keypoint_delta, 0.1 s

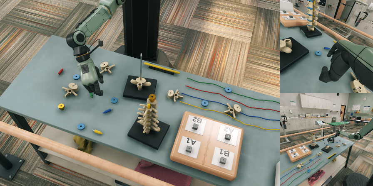R -178 1060 805, 34 94 0, 8 -3 -100, 28, tips 22 24 129, 22 89 130, 8 53 90, -14 48 80. Base. Camera 1097, 0 81 59, 100 -1 0

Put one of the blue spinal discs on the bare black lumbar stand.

R499500500501500495501500504t500500500i500500499m500500500r500500499
